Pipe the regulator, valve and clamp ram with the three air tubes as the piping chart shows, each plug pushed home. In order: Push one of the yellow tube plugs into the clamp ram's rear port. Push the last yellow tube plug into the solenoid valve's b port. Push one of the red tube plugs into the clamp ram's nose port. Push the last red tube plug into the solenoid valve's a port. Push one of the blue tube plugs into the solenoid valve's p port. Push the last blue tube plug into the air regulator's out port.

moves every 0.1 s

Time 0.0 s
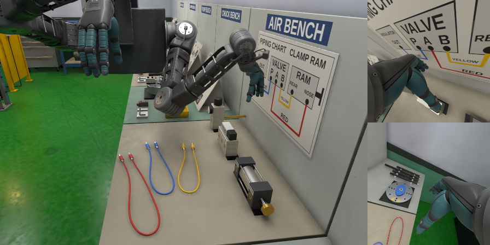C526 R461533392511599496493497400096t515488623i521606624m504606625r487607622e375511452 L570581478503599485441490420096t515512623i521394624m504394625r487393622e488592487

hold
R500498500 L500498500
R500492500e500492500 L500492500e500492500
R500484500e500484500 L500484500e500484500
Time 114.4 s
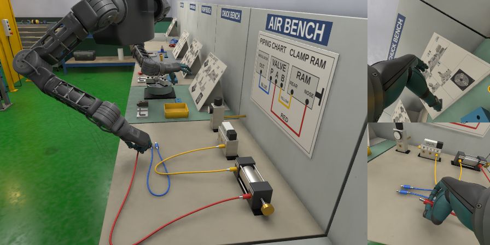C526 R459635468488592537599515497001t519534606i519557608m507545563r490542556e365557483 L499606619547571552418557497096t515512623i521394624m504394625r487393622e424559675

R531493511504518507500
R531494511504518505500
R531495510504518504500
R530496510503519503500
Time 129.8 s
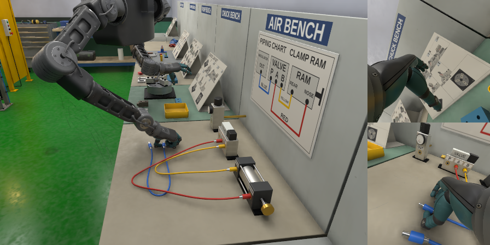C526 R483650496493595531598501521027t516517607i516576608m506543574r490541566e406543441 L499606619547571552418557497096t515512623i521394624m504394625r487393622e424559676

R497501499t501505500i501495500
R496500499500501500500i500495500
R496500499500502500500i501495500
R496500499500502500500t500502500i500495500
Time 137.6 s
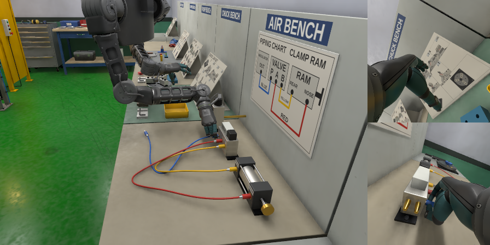C526 R538640501526594479494479402001t515534606i518557609m506544563r489543556e440589511 L499606619547571552418557497096t515512623i521394624m504394625r487393622e424559675

R511497503500509498500e518496505
R512497503501508497500e518495500
R513497503501506497500e517495499
R513497503500504498500e515496499
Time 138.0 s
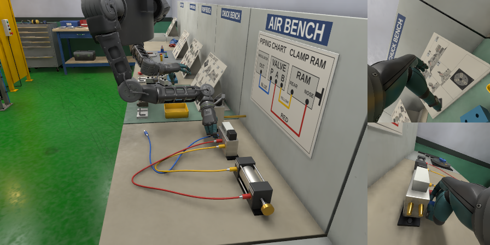C526 R539640501526594476483480404001t512535606i518557609m506544563r489543556e445587512 L498606619547571552418557497096t515512623i521394624m504394625r487393622e424559675

R512496503500502499500t508521486i506477482e512497498
Re508498498
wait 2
R509497502
R509497501500499499500
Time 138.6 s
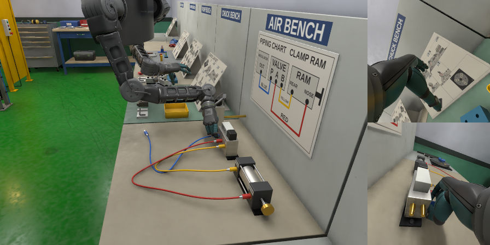C526 R540640501525594475481480404001t512535606i518557609m506544563r489543556e447587510 L499606619547571552418557497096t515512623i521394624m504394625r487393622e424559676

R506498500500494500500
R502499499500489501500
R499500499500487502500
R496500498499488503500
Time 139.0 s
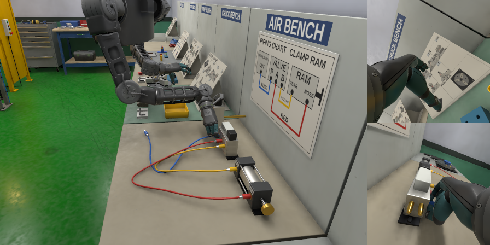C526 R539640501527594479494479402001t514535606i518557609m506544563r489543556e443588506 L499606619547571552418557497096t515512623i521394624m504394625r487393622e424559676

R497501499499492502500
R498501499
hold
hold
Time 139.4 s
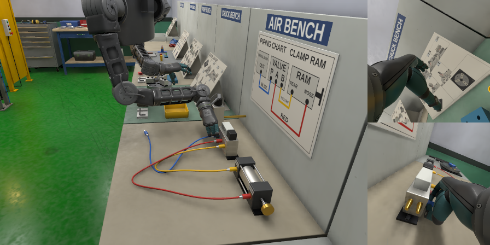C526 R539640501527594480502479402001t516534606i518557609m506544563r489543556e440588504 L499606619547571552418557497096t515512623i521394624m504394625r487393622e424559676

Rt502512493i503487492
R499501499t500500501i500499500
R500501499t500498500i500502500
R500501499t500496500i500504500
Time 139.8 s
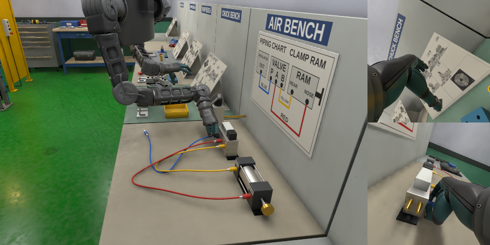C526 R539640501527594480502479402004t516533607i518559609m506544563r489543556e441588504 L499606619547571552418557497096t515512623i521394624m504394625r487393622e424559676

R498499499500500499500t500490499i499511499m500499503r500499502
R495494499500500498500t500489500i498513498m500500506r500499505
R488487498500498496500t501493500i499508499m500498507
R482481498501496494500t501500500i500502499m500500506r501499505
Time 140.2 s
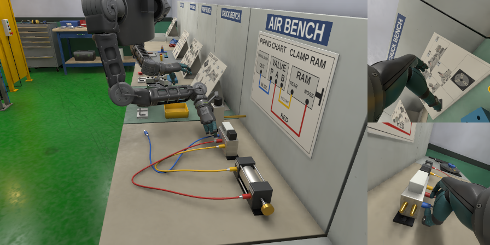C526 R536636500531593481503479402019t516522607i517570608m506543569r489542560e437589503 L499606619547571552418557497096t515512623i521394624m504394625r487393622e424559675

R476481499503492494500i500498500m500500505r501499505
R474485501505487495500m500501504e458497472
R474489503506483496500r500499503e458492467
R476491503507482497500r500499502
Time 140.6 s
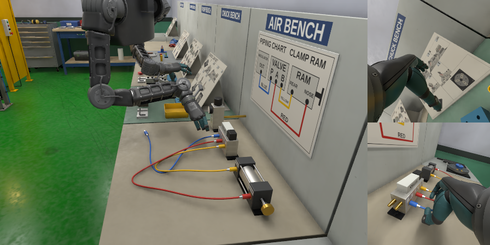C526 R525630501540592495521486403016t517525606i517569607m506544574r490541565e420587492 L499606619547571552418557497096t515512623i521394624m504394625r487393622e424559676

R478493503507482498500
R479494503507482499500
R479495504507482500500
R479496504507482500500
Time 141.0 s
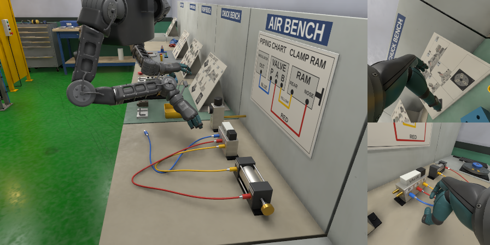C526 R517628503540591513543494410016t517525606i517569607m506544574r490540566e406580478 L499606619547571552418557497096t515512623i521394624m504394625r487393622e424559676

R480497504506482501500e480474464
R480497504506481501500
R481498504506481501500
R480499504505481501500
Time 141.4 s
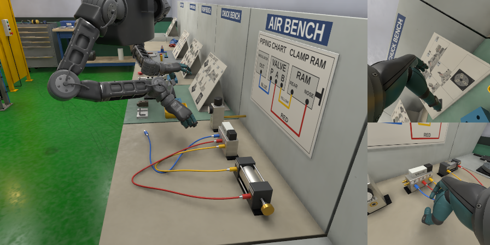C526 R507627506531589533569503427016t517525606i517569607m506544574r490540566e398569463 L499606619547571552418557497096t515512623i521394624m504394625r487393622e424559676

R480499504504481502500
R480500504504481502500
R480501504503481501500
R479501505502481500500
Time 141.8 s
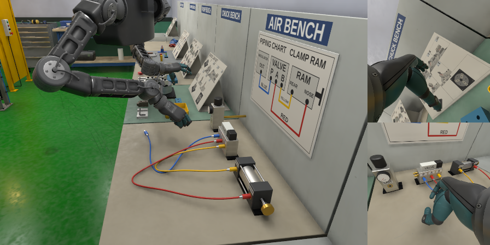C526 R498627508518588544586508450016t517525606i517569607m506544574r490540566e396555452 L499606619547571552418557497096t515512623i521394624m504394625r487393622e424559676

R479502505502481500500
R479503504502481500500
R480504504501481500500
R479505504500481499500
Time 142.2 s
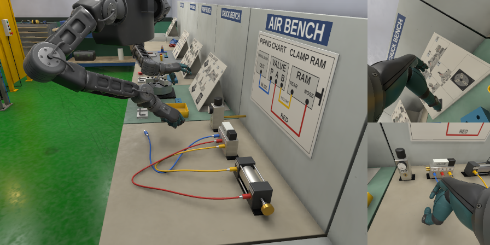C526 R488628510505587549597508476016t517525606i517569607m506544574r490540566e397544444 L499606619547571552418557497096t515512623i521394624m504394625r487393622e424559676

R480505505500481498500
R479506505501480498500
R479506505501480498500
R480506504500481497500
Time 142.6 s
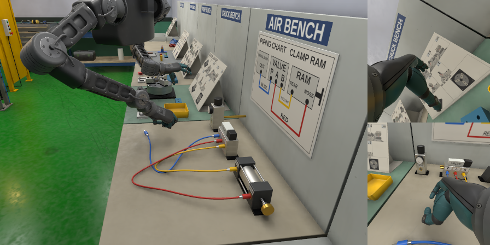C526 R479631512493587549600505505016t517525606i517569607m506544574r490540566e400537440 L499606619547571552418557497096t515512623i521394624m504394625r487393622e424559676

R481506505500483498500
R483506504501485498500
R486504504501487498500
R489503502500490499500e514493495
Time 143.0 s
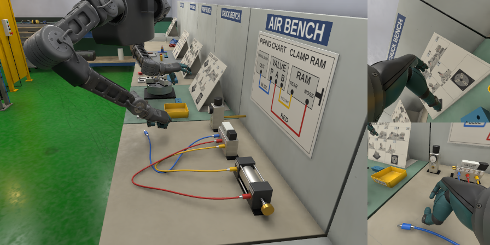C526 R472633513486587548597502526016t517525606i517569607m506544574r490540566e406532436 L499606619547571552418557497096t515512623i521394624m504394625r487393622e424559675

R491503504501492499500
R492503505501493499500
R494503500499494500500
R493503499499494500500e504498499 Le500500501
